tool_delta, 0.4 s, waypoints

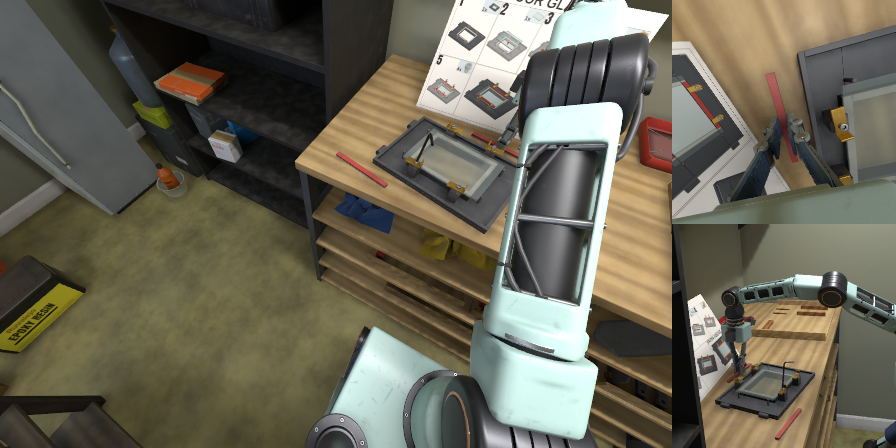R 436 490 556, 0 100 -1, -67 0 -74, 12. Base. Head 30 58. Camera 1392, 0 85 53, 100 0 0

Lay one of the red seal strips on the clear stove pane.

R493513438500500500488 B500500500
